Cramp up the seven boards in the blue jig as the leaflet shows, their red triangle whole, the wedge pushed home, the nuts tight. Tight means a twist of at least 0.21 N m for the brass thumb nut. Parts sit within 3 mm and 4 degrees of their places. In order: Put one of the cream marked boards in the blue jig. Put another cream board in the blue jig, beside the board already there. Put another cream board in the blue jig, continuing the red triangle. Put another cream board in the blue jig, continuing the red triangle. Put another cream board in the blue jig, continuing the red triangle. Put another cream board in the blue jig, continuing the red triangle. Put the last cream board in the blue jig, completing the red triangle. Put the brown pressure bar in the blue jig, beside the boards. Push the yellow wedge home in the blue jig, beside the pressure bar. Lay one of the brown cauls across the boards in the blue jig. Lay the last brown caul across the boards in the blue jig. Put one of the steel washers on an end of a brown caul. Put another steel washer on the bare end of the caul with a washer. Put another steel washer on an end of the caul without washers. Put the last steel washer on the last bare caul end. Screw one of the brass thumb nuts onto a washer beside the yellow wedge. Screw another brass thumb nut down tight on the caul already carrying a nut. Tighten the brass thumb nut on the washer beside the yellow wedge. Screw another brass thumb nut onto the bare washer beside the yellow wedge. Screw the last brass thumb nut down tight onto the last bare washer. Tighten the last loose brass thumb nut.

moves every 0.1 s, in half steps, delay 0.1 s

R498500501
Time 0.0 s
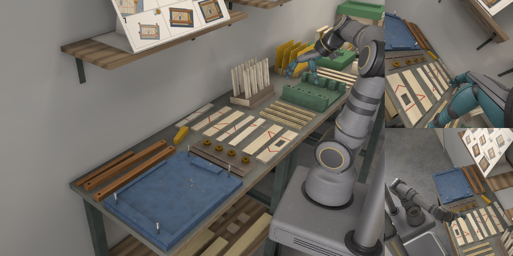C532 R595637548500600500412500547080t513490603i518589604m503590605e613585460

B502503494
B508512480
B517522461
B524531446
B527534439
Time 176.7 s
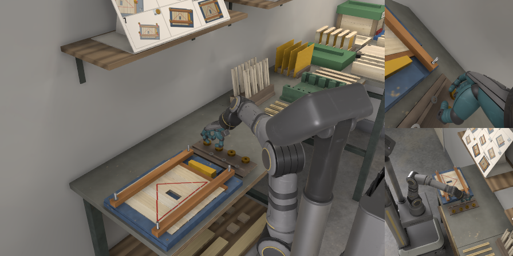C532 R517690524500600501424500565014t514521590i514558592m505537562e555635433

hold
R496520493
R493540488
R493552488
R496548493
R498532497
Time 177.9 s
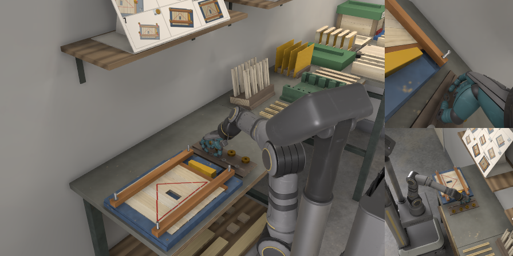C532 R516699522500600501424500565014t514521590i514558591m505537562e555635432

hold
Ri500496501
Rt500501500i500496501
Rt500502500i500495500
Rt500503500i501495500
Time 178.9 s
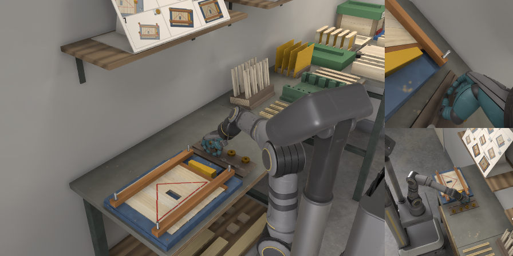C532 R516699522500600500424500565005t515526590i515549591m506537561e555635432

R498484501i501494498m500500497
R498456501t500506498
R490418499m500500497
R479388496
R453388491m500500498
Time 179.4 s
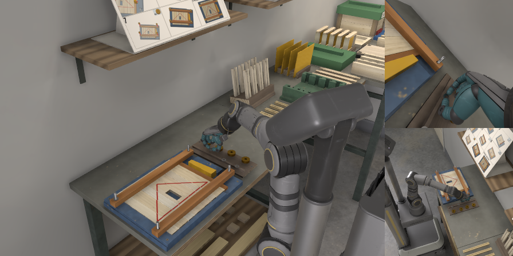C532 R515689522500600501424500565005t515526590i515549592m506537556e556635431

R421412485
R402454480m500500498
R402496480
R424522485
R453536491m500501499
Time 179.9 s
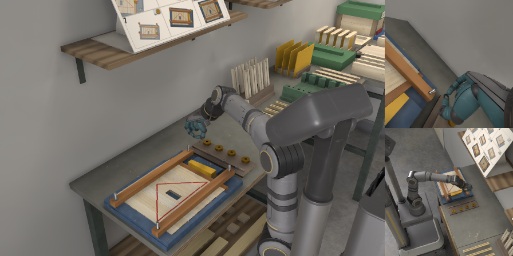C532 R499679518500600500424500565005t515526591i515549592m506537554e552635432

R476532496
R492522498
hold
R501504502
R501502502
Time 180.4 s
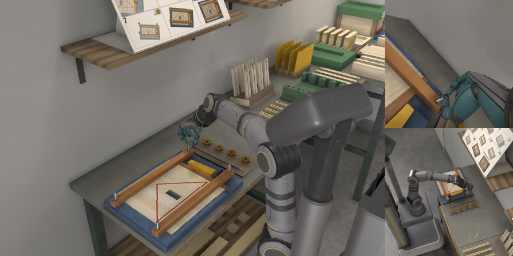C532 R496684517500600500424500565005t515526591i515549592m506538553e551635432

hold
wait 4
R498504501
R497506499
R497508499
R497506499
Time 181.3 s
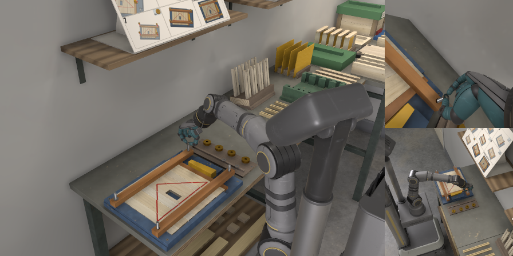C532 R496685517500600501424500565005t515526591i515549592m506538553e551635432

hold
R499504498
hold
R502502499
R503502501
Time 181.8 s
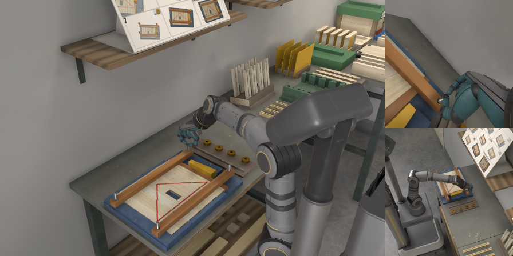C532 R495685517500600501424500565005t514526591i515549592m506538553e552635432

R502502503
R500504504
hold
R498502501
R500502500
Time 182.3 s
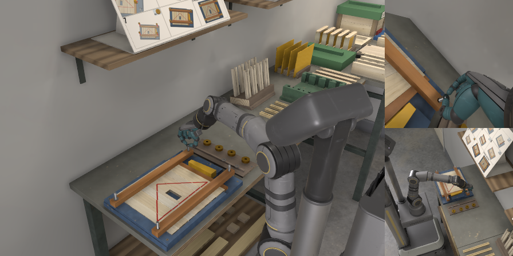C532 R496686518500600500424500565005t514526591i515549592m506538553e551635432

hold
hold
R500500500
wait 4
R500508500
R500514500
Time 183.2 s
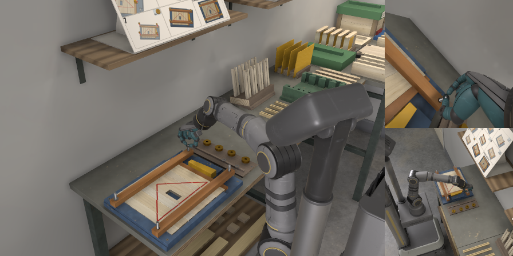C532 R496686517500600501424500565005t514526591i515549592m506538553e552635432

R498522501
R500524500
R500520500
R501516502
hold
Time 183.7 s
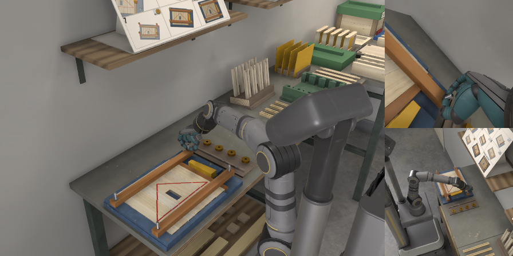C532 R496690517500600501424500565005t514526591i515549592m506538553e551635432

hold
hold
hold
R500500500498500501500t501503499i501497498
Rt499500500i500499500
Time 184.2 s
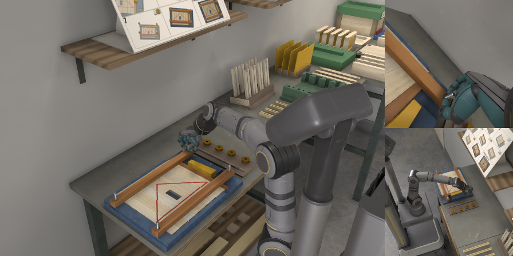C532 R496691517500600500424500565005t514526591i515549592m506538553e551635432

Rt500499500i500501500
R498498501t500498500i500502500
R498488501t500497500i499503500
R498476501t500495500i499507500m500499502
R501462502t500495500i499507500m500499505
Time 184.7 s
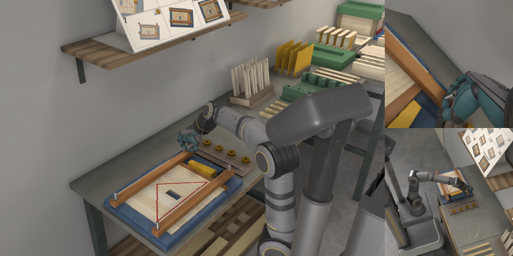C532 R495690517500600500424500565009t514523591i515552592m506538553e551636432

R503452501t500498500m500499506
R513444499m500500505
R528444497m500500504
R560452495
R591466492m500500502
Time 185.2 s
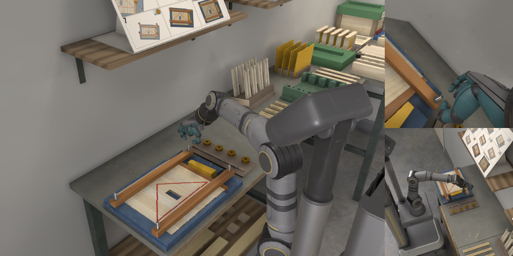C532 R499679517499600500424500565014t514520591i514558592m506537561e554635431

R615484489
R625498486
R618518487e573504470
R601536489e562506475
R573552494e544506483
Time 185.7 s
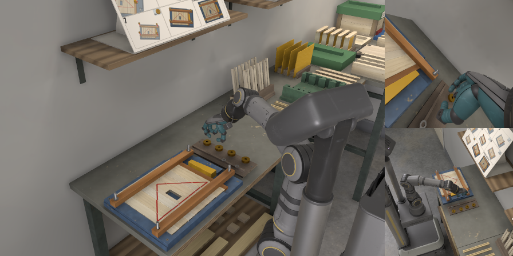C532 R522680514499600500424499565014t514520591i514558592m506537562e568635425

R545560497
R522554498
R509544499
R503528501
hold
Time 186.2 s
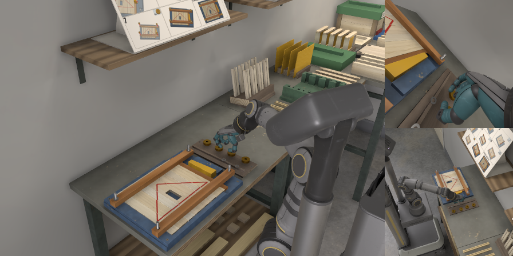C532 R528689514499600500424500565014t514520591i514558592m506537562e571636424

R498506501
hold
hold
hold
R495520496
R491540493
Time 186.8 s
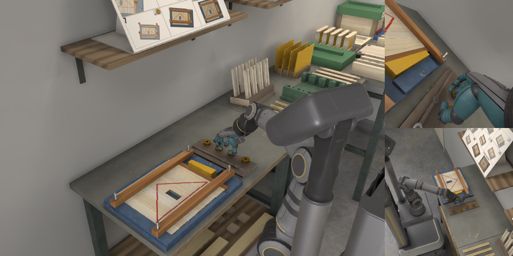C532 R528691514499600500424500565014t514520591i514558592m506537562e571636424

R491552493
R493548497
R497530499
R500516500
hold
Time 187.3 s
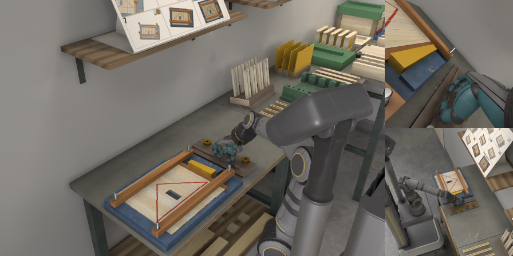C532 R527698513500600500424500565014t514520591i514558592m506537562e571636425

hold
Rt500503500i500497500
Rt501505500i501495500
Ri501495500
Ri500495500
Rt500502500i500495500
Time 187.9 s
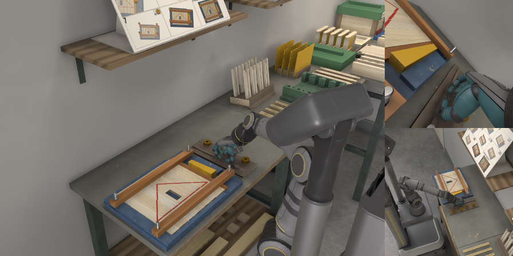C532 R527699513499600500424500565008t515524591i515554591m506537562e571636425

hold
Rt500502500i501496500
Rt500499500i500499500
Rt500501499i500497499m500500499
Rt500504497i501495497m500500497
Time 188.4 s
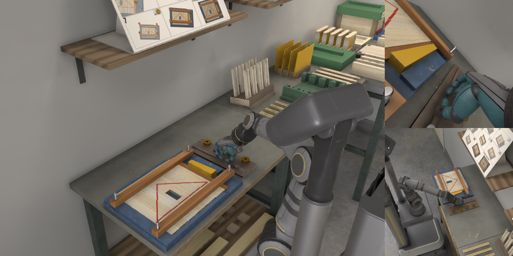C532 R527699513499600500424500565005t515526591i515550592m506537562e571636425

R498496501t500505497
R498470501t501507497i501494497m500500497
R495438499m500500497
R482404490
R462390479m500500497
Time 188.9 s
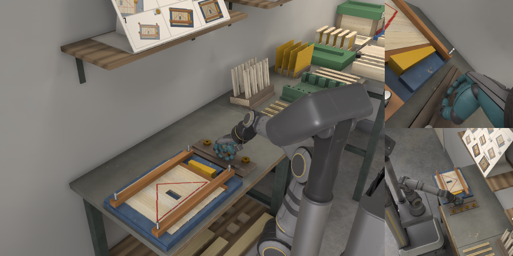C532 R526693513499600500424500565005t515526590i515549591m506537557e572636424

R431400459
R405424443
R383456430m500500498
R375480423
R373494417500500500500
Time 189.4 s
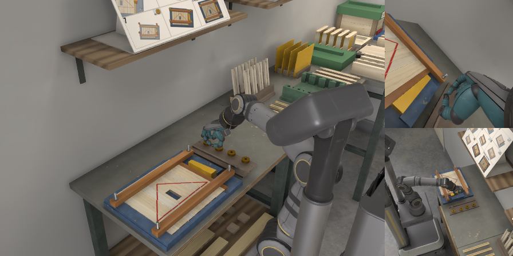C532 R511677503500600500424500565005t515526590i515549591m506537554e572636421

R377500411m500501499
R385500401
R396500392
R410500381
R425500370
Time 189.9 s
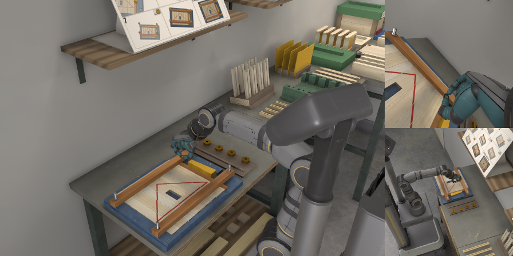C532 R490677486500600500424500566005t515526590i515549591m506538553e569636419

R443500362
R458500355
R474500352
R483500351e529510483
R490502355
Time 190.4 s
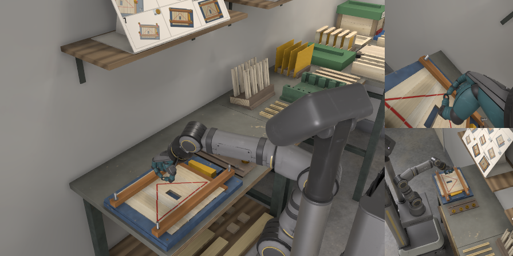C532 R478677459500600501424500565005t515526590i515549591m506538553e572637415

R491506361
R493516379
R495526403
R497534437
R498534466
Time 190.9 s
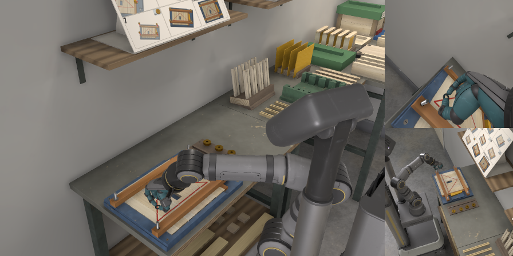C532 R476679432500600501424499566005t515526590i515549591m506538553e576638412

R499526487
Rt500504498i501495498
Rt500503499i500497499m500500501
R498502501m500500502
hold
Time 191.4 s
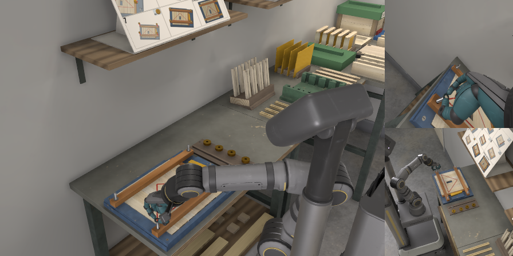C532 R476684427500600500424500565005t515526590i515549592m506538553e576638412

Rm500499502
hold
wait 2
R501504502
R499506503
R499508503
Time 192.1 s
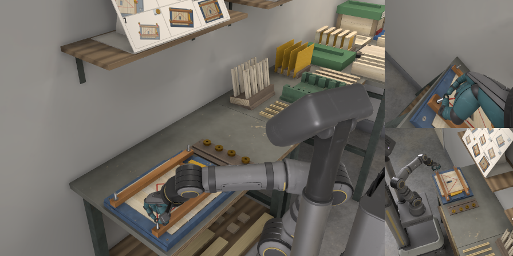C532 R476684427500600500424500565005t515526590i515549592m506537556e576638412

R498506504
R498504501
hold
R500502500
R503502501
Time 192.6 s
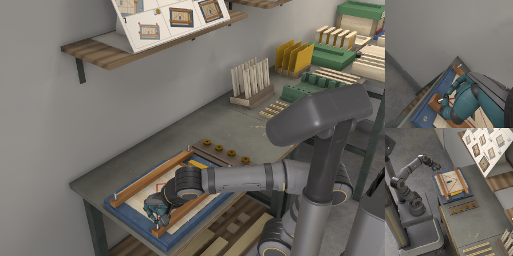C532 R476685427500600500424500565005t515526590i515549592m506537556e576638412

hold
R502502503
R500502504
R498502504
R497502502
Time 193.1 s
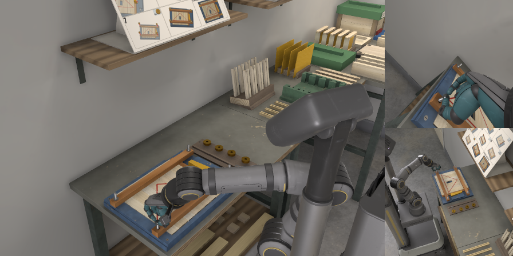C532 R476686427500600500424500565004t514526590i515549592m506537556e576638412

R498502501
R500502500
hold
hold
hold
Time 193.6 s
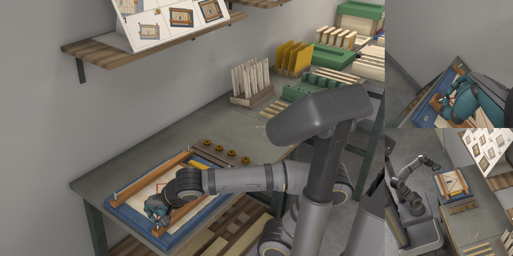C532 R476686427500600500424500565004t514526590i515549592m506537556e576638412

R499508503
R499516503
R499522503i501496498
R501522502
R500520500
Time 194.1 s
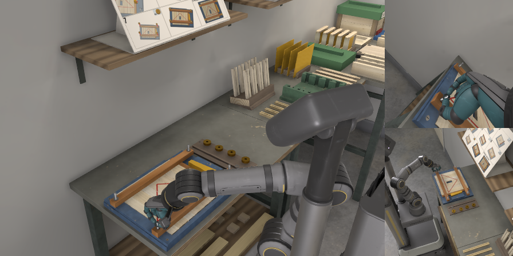C532 R476688427500600500424500565004t514526590i515549592m506537556e576638412

R500516500
hold
R498504501
hold
hold
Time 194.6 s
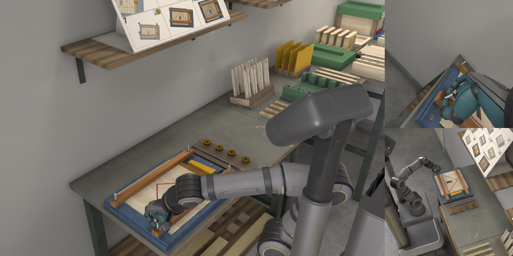C532 R476691427500600500424500565004t514526590i516549592m506537556e576638412

Rt501502500i500498499
R501500502498500501500t500501500i500500501
Rt500499500i500501500
R501498502500500500500t500498500i500502500
R499488503t500497500i500503500
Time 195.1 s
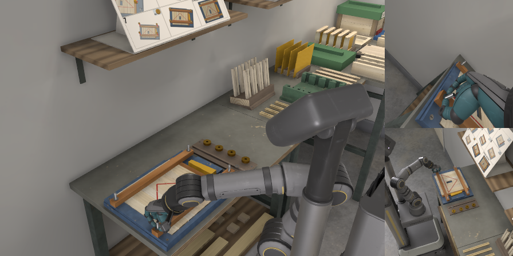C532 R476691427499600500424500565005t514526591i515549592m506537556e576638411

R499476503t500496500i500504500
R499462503t499495500i499508500m500500503
R500452504t500497500m500500505
R500444516t500499500m500500505
R500442535
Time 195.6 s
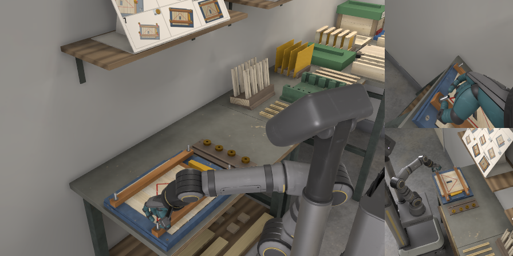C532 R476686427500600500424500565014t514520591i515557592m506537559e576638412

R500450570
R500466605m499500501
R501482630
R504492642m500500501
R505496644
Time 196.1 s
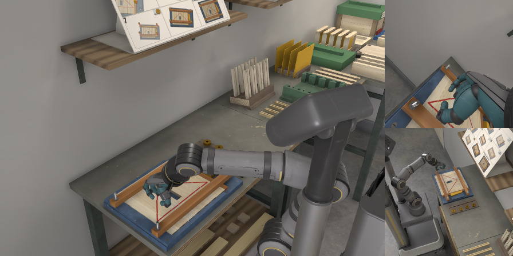C532 R476677441500600500424500565014t514520591i514559592m505537562e575637413

R507498645
R516500644
R527502642
R545500637
R561500629
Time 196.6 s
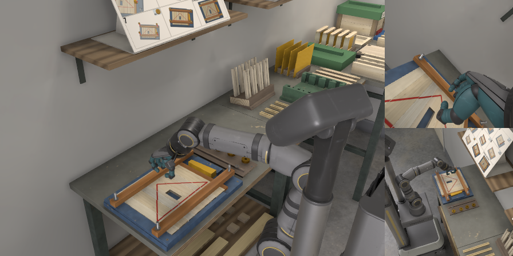C532 R478677469500600499424500565014t514520591i514559592m505537562e569636418

R581500615
R599500599
R615500583
R625500565
R631500552
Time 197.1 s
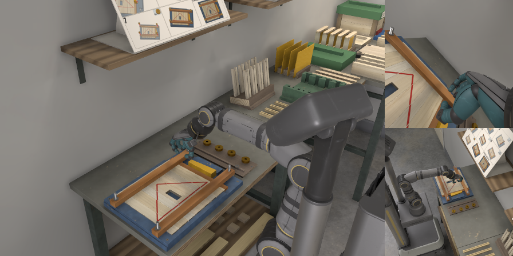C532 R494677492500600500424500565014t514520591i514559592m505537562e569636420

R637500542
R638502536
R636506533e545514485
R630518530e540514490
R616532526
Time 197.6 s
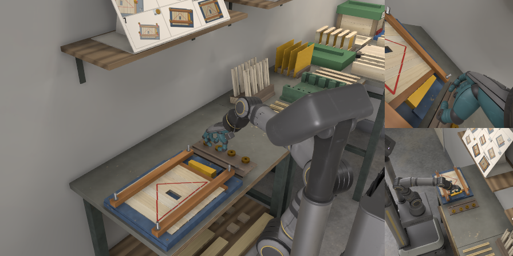C532 R523677501499600500424499565014t514520591i514559592m505537562e580638416

R590550521
R559560516
R530558508
R512548504
R503530501
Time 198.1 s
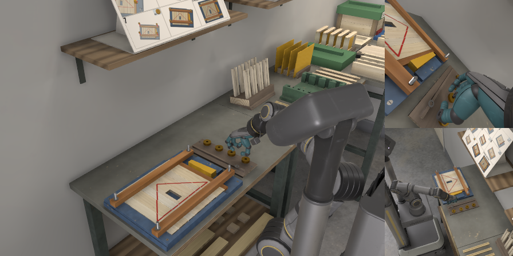C532 R538686505499600500424500565014t514520591i514559592m505537562e583640415

R499516503
R498506501
hold
hold
hold
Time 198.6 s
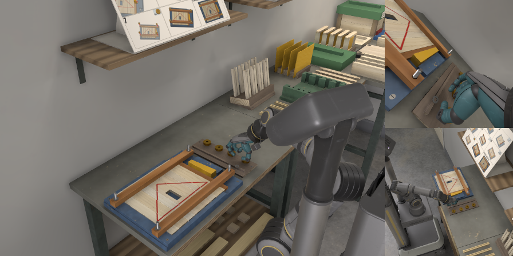C532 R538690505500600500424500565014t514520591i514559592m505537562e583640415

R496522498
R494542494
R493552492
R495546496
R497530499
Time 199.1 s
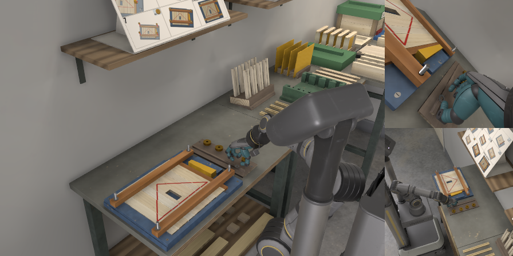C532 R537697504500600500424500565014t514520591i514559592m505537562e584640415

hold
hold
hold
Rt500503500i500497500
Rt500505500i500495500
hold
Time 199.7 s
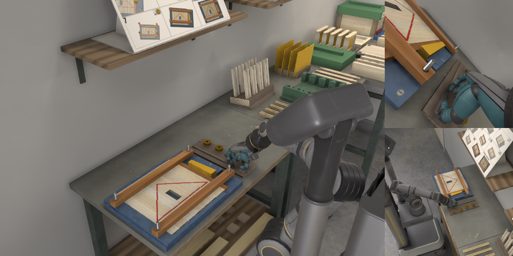C532 R537699504500600500424500565011t514523591i514556591m505537562e584640416

Ri500496501
Ri500496501
Rt500502500i500495500
Rt501502500i501495500
Rt501503500i501495500
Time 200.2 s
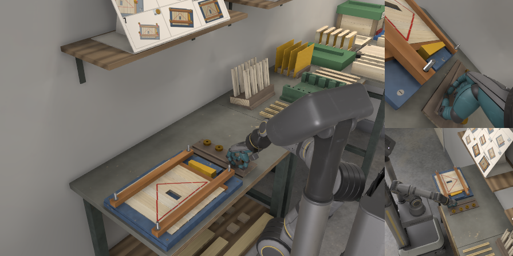C532 R537699504500600500424500565004t514526591i515550591m505537562e584640416

Rt500500499i500499499
Rt500502498i500497498m500500498
Rt500503498m500500497
Rt501504498i501496498e484494496
Rt501505498i501495498m500500497e465488493
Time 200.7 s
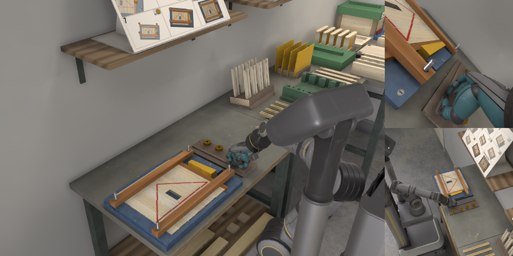C532 R537699504500600500424500565005t514526590i515549591m506537560e583640415

Rt501506498e452484489
Ri501494498m500500497e447484490
Re448486491
Re449488493
R498490501t500507497i501494497m500500498
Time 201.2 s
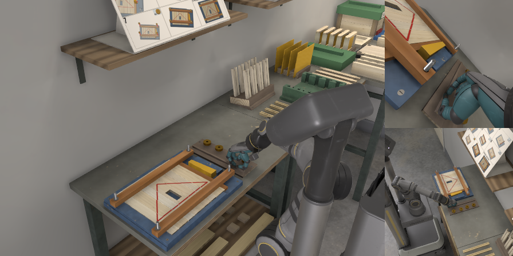C532 R537699504500600500424500565005t515526591i515549592m506537556e576638414

R498462501e473496490
R496428498
R494396490m500501498
R483390471
R470406446
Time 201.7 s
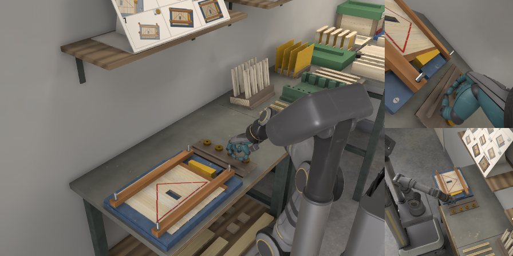C532 R536685502500600500424500565005t514526591i515549592m506538554e571637410

R460444429
R459488427
R467520441e506518452
R478534464e497510467
R488532484e490504483
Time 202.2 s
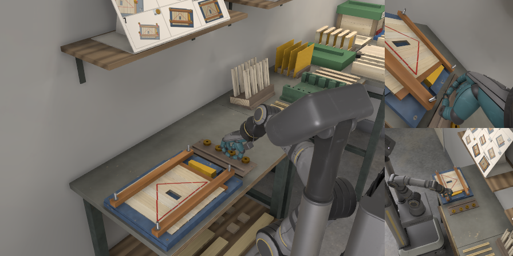C532 R530680490500600500424500565005t514526591i515549592m506538553e574640401

R495522496t501506497m500500499
Rt501504498i501496498
Rt501503499i501497499m500500501
Rm500500502
R499502503t500503499m500499503
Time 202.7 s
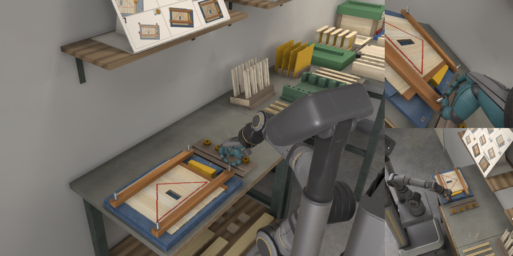C532 R529684489500600500424500565005t515526591i516549592m506538554e573641399

Ri500497498
hold
hold
hold
R499502503
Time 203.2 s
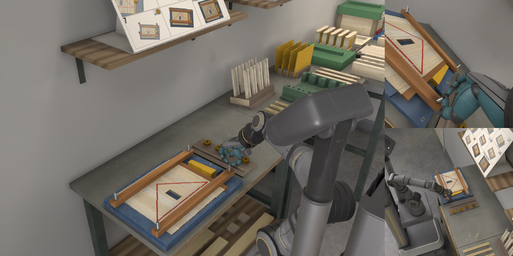C532 R529684489500600500424500565005t514525591i515549592m506537556e573641399

R499504503
R499506503
R498506501
hold
R499504498
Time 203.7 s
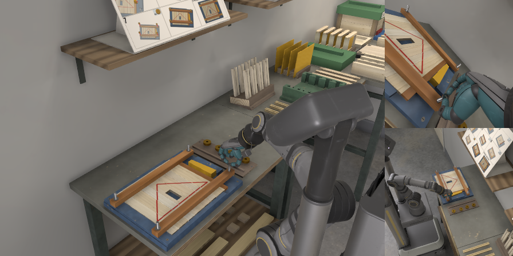C532 R529685489500600500424500565005t514525591i515549592m506537556e572641399

hold
R503502501
R502502503
R502504503
R500504504
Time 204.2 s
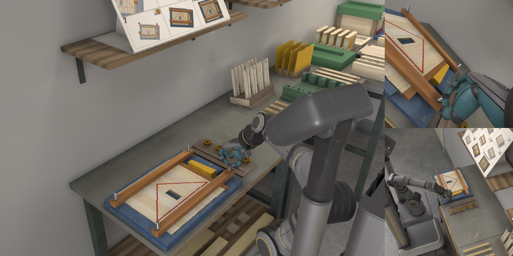C532 R529685489500600500424500565005t514526591i515549591m506537556e573641399

R498504504t501504498i501496498
R498504501t501505498m500501499
Rt500503499i500497499
R500502500
Rm500500501
